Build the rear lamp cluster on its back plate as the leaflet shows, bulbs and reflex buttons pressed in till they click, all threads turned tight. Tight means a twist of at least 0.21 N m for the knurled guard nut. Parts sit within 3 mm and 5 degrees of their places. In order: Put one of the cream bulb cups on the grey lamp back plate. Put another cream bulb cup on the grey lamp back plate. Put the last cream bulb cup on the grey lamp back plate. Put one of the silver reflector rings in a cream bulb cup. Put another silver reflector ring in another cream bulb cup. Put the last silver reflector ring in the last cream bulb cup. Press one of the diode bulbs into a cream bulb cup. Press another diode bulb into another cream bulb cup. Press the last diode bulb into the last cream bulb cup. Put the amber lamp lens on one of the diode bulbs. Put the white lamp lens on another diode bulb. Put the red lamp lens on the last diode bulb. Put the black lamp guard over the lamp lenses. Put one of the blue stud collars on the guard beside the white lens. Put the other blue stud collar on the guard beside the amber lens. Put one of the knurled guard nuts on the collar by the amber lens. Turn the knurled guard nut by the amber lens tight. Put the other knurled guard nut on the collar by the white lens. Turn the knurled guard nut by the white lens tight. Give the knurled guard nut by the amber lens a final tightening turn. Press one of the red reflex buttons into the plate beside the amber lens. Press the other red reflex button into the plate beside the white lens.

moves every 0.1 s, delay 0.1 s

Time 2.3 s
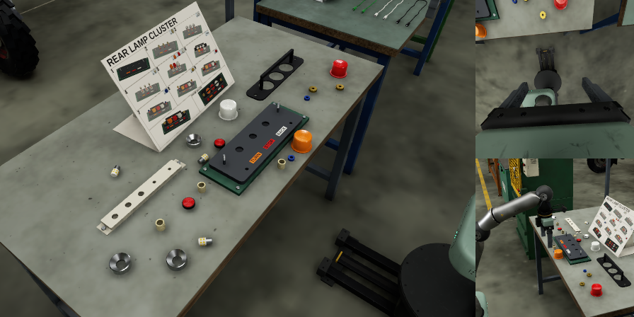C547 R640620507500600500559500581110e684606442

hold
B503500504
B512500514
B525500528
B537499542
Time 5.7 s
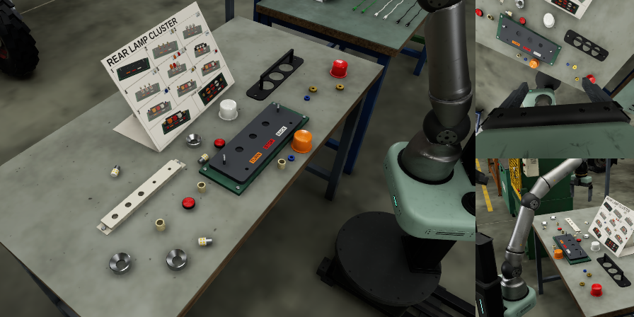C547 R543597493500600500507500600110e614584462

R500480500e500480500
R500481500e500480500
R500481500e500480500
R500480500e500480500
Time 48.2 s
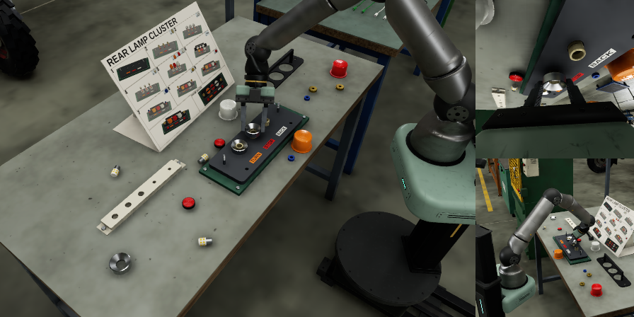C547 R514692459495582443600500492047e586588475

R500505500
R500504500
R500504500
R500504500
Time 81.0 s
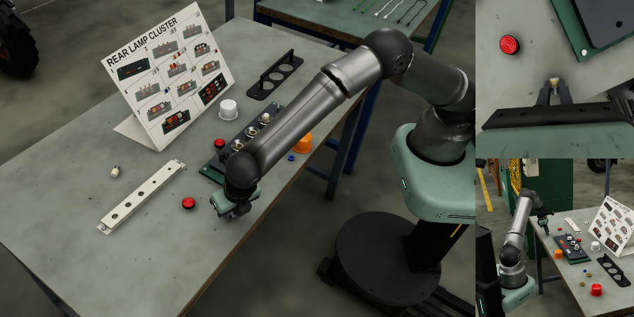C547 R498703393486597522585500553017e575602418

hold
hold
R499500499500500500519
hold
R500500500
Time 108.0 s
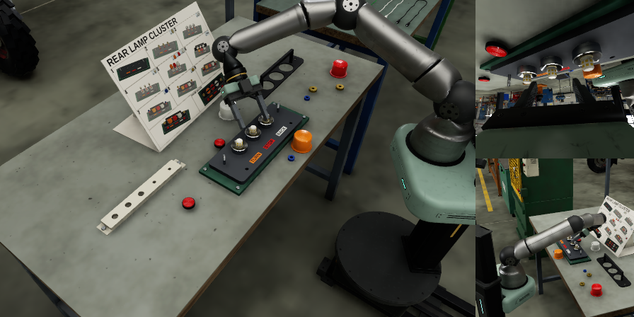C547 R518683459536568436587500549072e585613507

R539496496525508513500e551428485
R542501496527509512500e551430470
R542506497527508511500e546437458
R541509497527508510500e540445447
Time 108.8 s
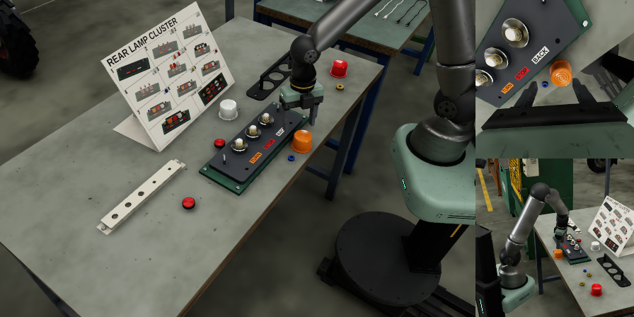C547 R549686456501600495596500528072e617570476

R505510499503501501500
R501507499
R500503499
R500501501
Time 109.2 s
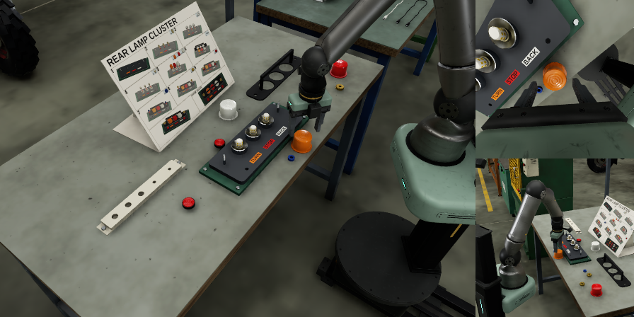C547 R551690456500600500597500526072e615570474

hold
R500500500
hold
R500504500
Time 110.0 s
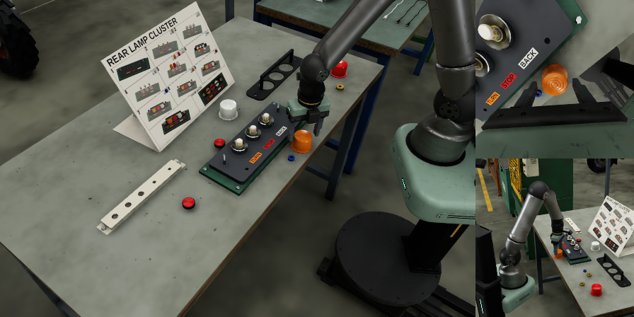C547 R551696456500600500596500526072e611572476

R500507500
R500503500
hold
hold
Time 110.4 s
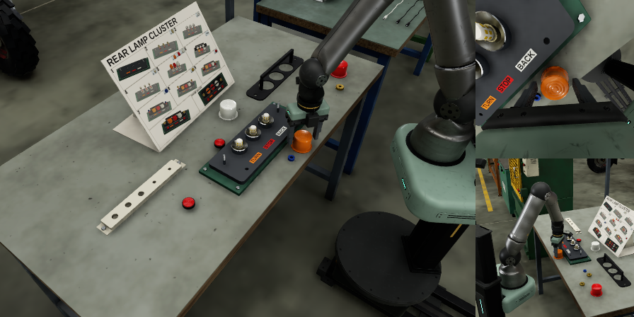C547 R551698456500600500596500526072e610573476

R501500500500500500471
hold
R500500500
hold
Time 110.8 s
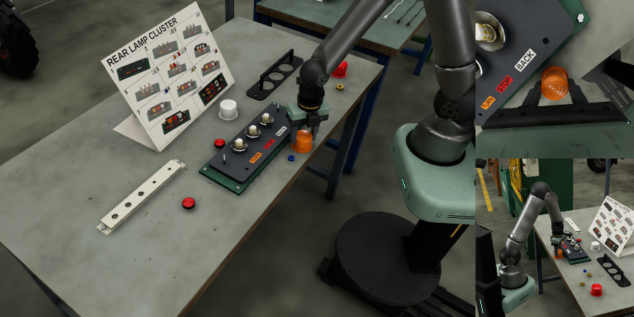C547 R551698456500600500596500526053e610573476

R500499500
R500493500
R498484499
R491472498e513493497
R483464497e510495497
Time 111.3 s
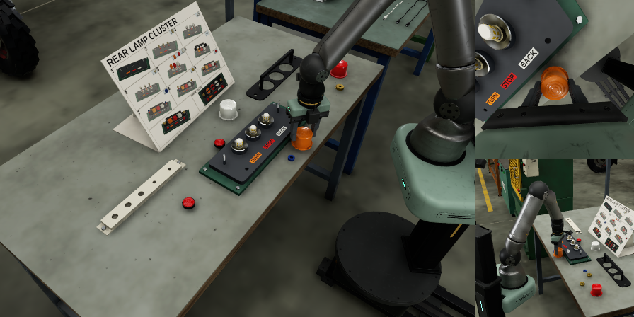C547 R550691456500600500596500526053e614571475

R472466494e498500499
R461473491e484508502
R455482490e473514505
R453489489e467518505
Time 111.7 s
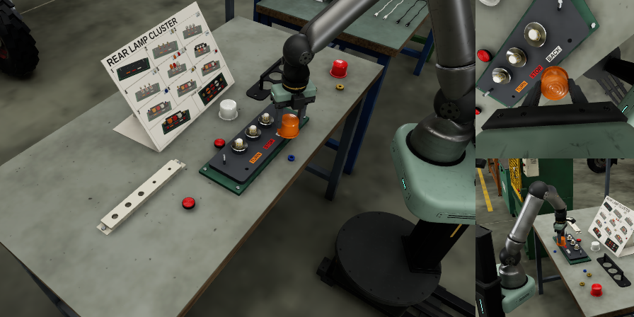C547 R534678453500600499596500526053e608573476

R452493489e464521503
R452496489e463523500
R453499490e463525498
R457504491e465525496
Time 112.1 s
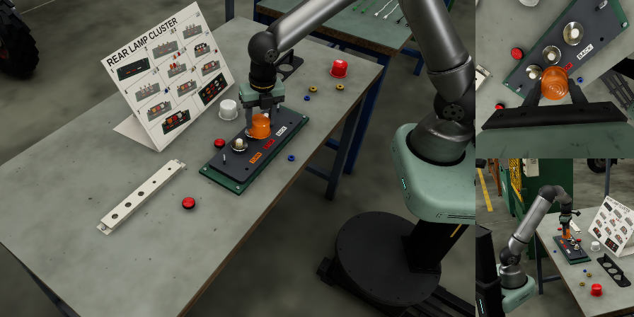C547 R513676448501600500596500526053e592584476

R470512493e474521496
R484518496e483515498
R494517499
R498513500
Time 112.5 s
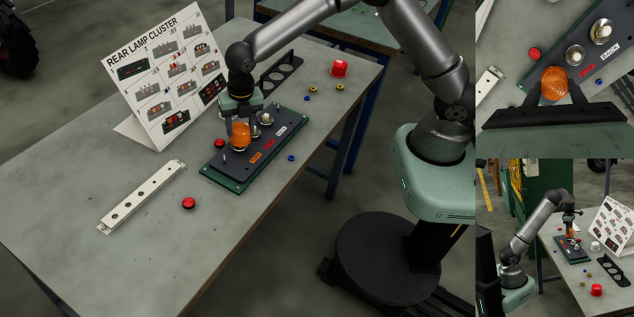C547 R504683446500600500596500526053e583591475

R500509500
R500505500
hold
hold
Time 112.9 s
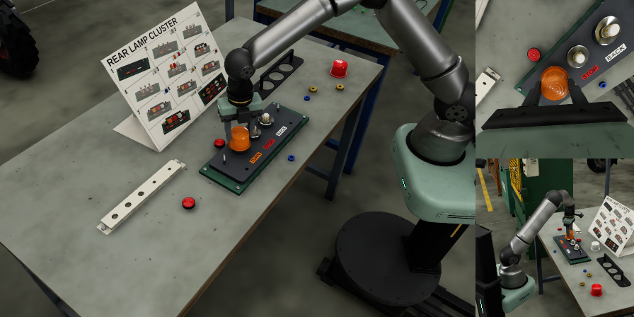C547 R504685446500600500596500526053e582592475

hold
R500501500
R500503500
R500504500
R500504500
R500505500
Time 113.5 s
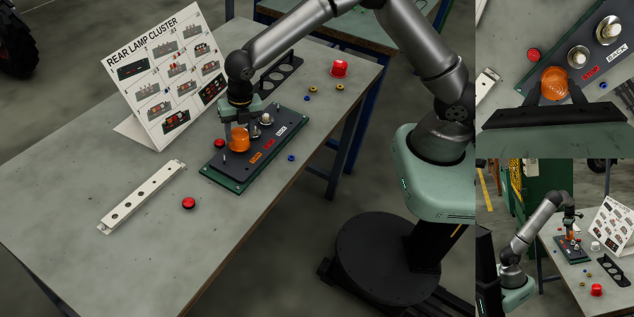C547 R504687446500600500596500526053e582592475

R500505500
R501505500
R501505500
R500505500
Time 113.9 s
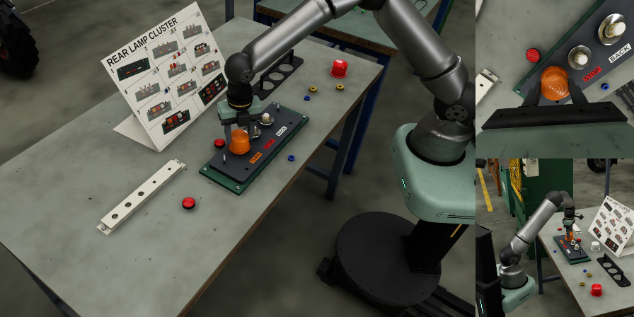C547 R504689446500600500596500526053e581593475

R500506500
R500505500
R500503500
R500502500
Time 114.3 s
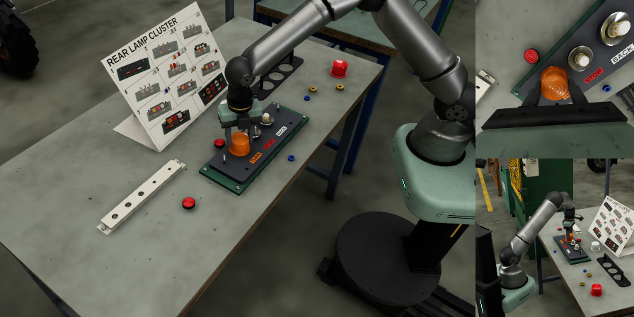C547 R504691446500600500597500526053e580594476

hold
hold
R500500500500500500520
hold
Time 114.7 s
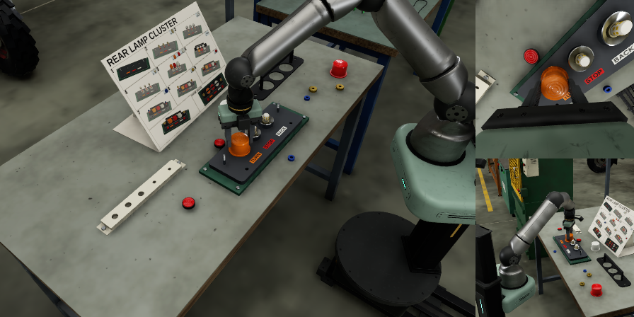C547 R504691446500600500596500526054e580594476

hold
hold
R500499500
R500492500
R500484501
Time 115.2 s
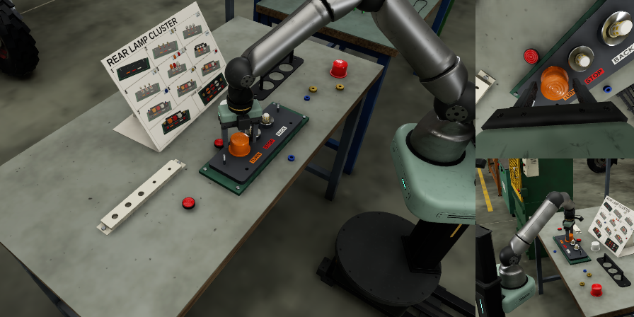C547 R504691446500600500596500526073e581593475

R499478507e507494504
R497477516e507496507
R493483531e506499512
R491492543e503504517
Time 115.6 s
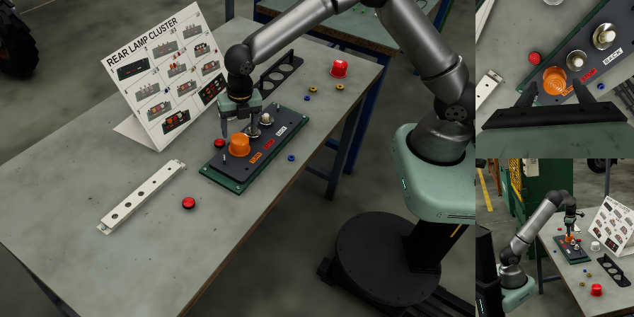C547 R503682451500600500596500526073e584591478

R490499550e501509520
R490503550e499511519
R490506550e498513519
R491508550e497515519
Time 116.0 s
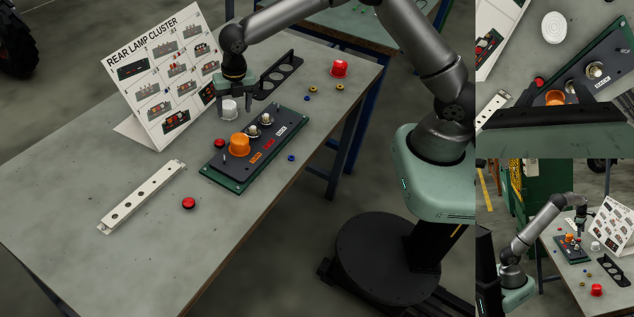C547 R499681473500600499596500526073e584596487

R492512545e496517517
R493514538501500500500e495516514
R494514525
R497513513
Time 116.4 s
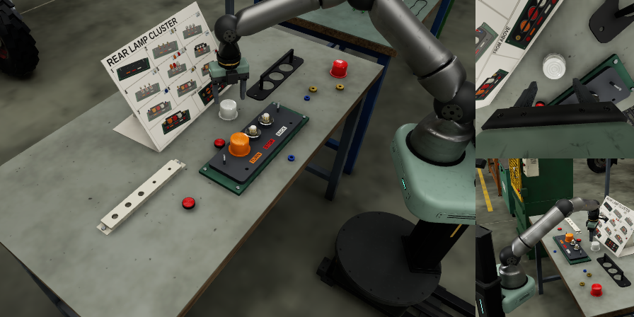C547 R496687491500600500596500526073e582603493

R499510504
R500505501
hold
hold
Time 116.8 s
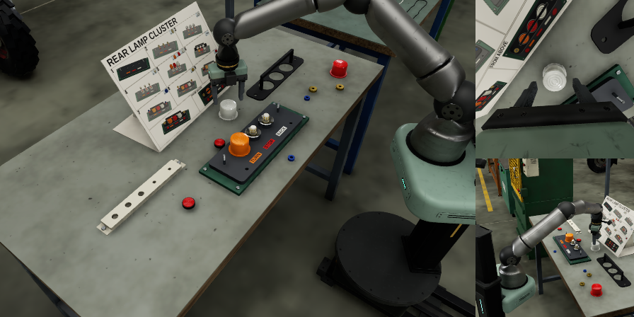C547 R495690493500600500596500526073e581604494

hold
R500507500
R500515499
R500517499
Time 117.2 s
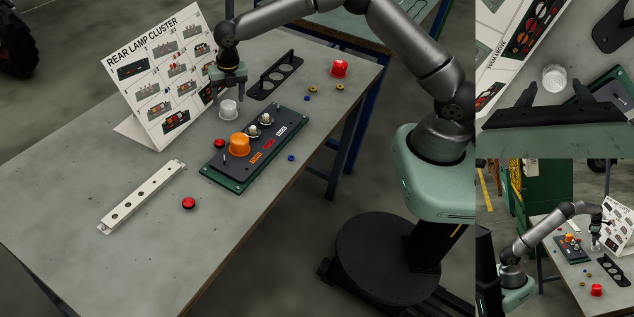C547 R495693493500600500596500526073e581605494

R500514500
R500509501
R500505500
R500502500
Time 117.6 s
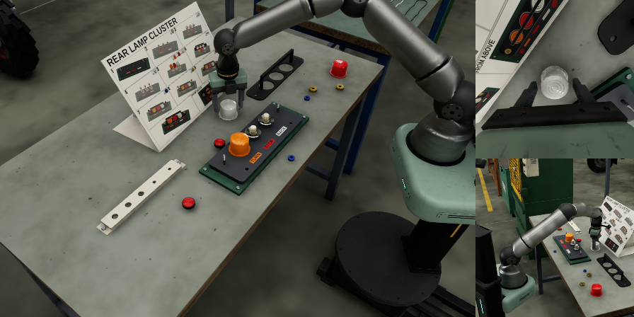C547 R495698493500600500596500526073e580607494

hold
hold
hold
R500500500500500500470
hold
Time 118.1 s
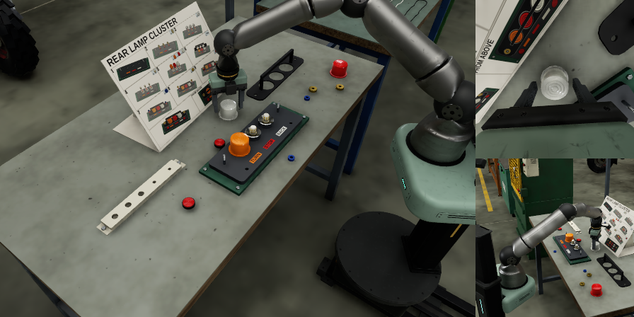C547 R495698493500600500596500526054e580607494

hold
hold
R500496500
R500489500
R503478498
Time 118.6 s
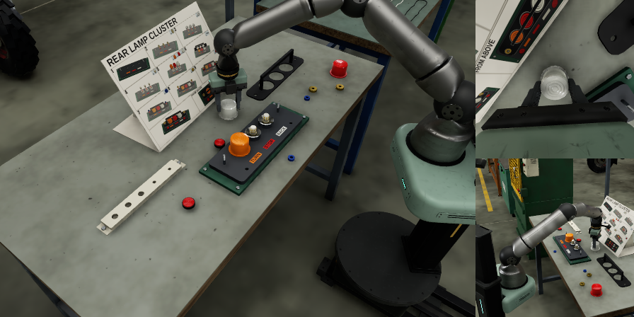C547 R495696493500600500596500526053e580606494

R508466495e514482499
R517463489
R528468483
R535476478
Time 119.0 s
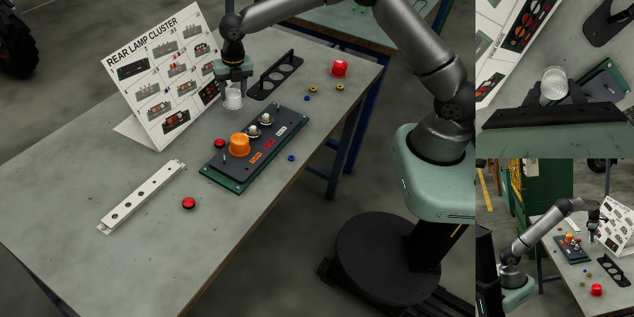C547 R502681488500600500596500526053e589595492

R539485476
R540494475
R539499476e527477491
R530505481
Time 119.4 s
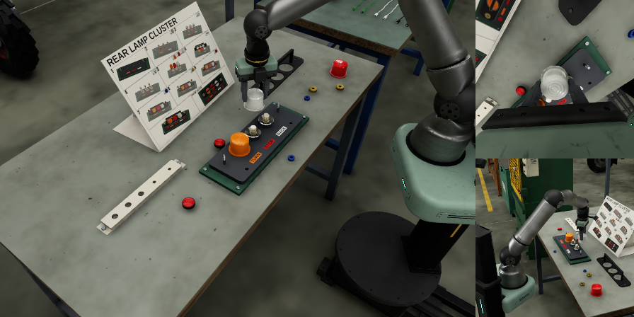C547 R520678477500600501596500526053e602582487

R518513489
R508517494
R503515498
R501511500
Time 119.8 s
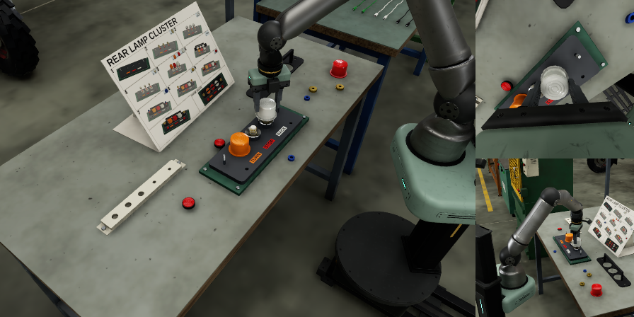C547 R525684474500600500596500526053e603581486

R500506500
R499502500
hold
R500500500
hold
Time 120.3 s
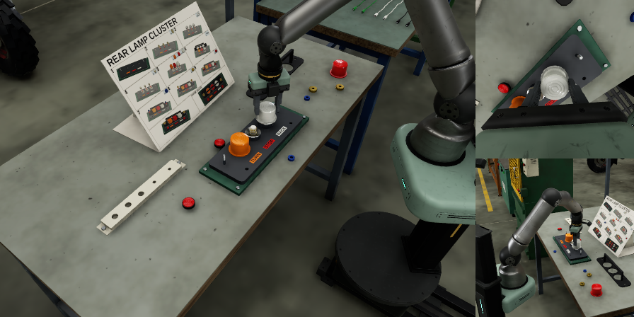C547 R525685474500600500596500526053e602581487

hold
R500501500
R500503500
R500504500
R500505500
R500505500
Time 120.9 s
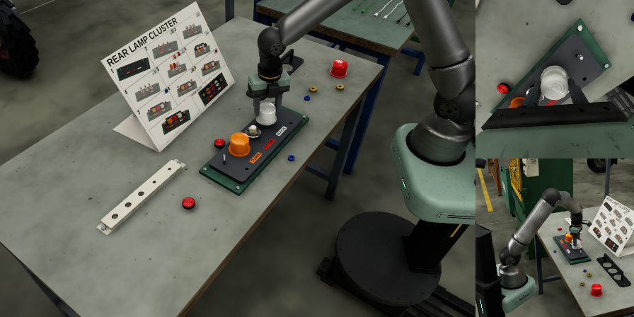C547 R525687474500600500596500526053e601582487

R500505500
R500505501
R500505501
R500505500
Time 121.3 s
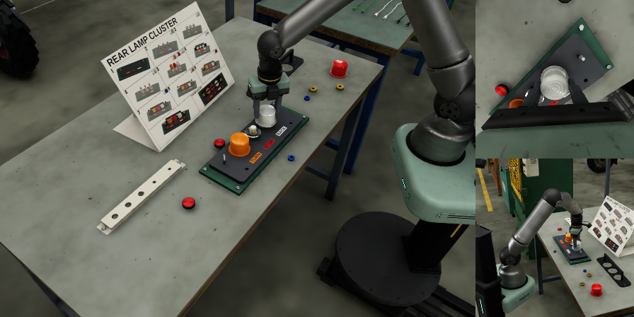C547 R525689474500600500596500526053e600583487

R500505499
R500505500
R500504500
R500502500
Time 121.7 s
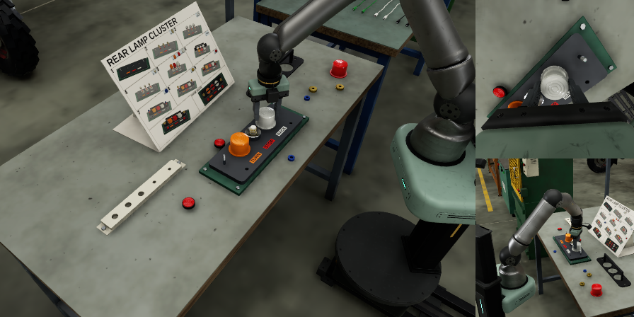C547 R525691474500600500596500526053e599583488

hold
hold
R500501500500500500519
hold
hold
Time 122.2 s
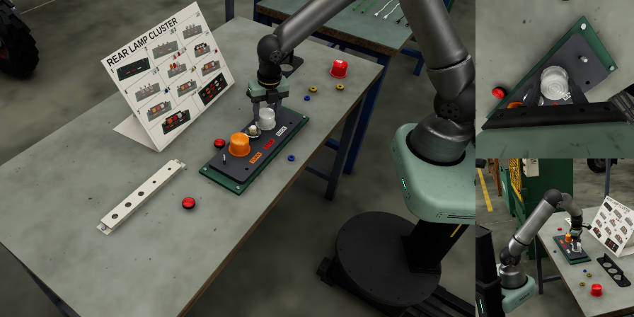C547 R525692474500600500596500526071e599584488

hold
R500495500
R500487500
R503480503e511493501
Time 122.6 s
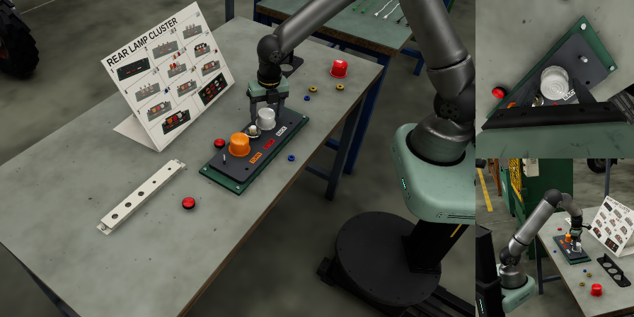C547 R525690474500600500596500526072e600582487

R508476508
R517478519500502500500
R526485529500503500500
R533492537500503500500
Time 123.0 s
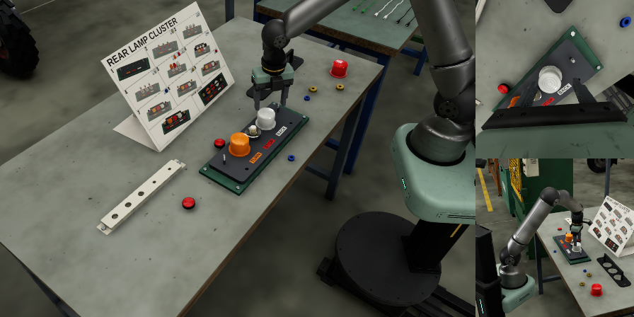C547 R530681480500600500597500525072e610577487

R535497539500503500500
R535500538500504499500e528492505
R535502538500504499500
R535503539500504500500
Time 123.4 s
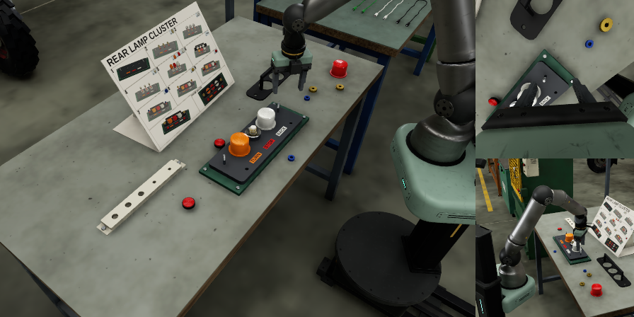C547 R545680497500600500598500519072e623573488

R535503539500504500500
R535503539500504500500
R535503539500503499500
R535503538500503499500e519500507
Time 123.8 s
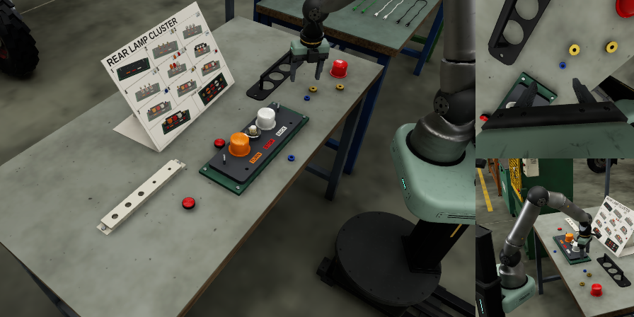C547 R561681514500600500599500514072e632571489

R535503539500504500500e520501508
R535503539500504500500e518501507
R535503538500504500500e516502508
R535503539500504500500e515503509
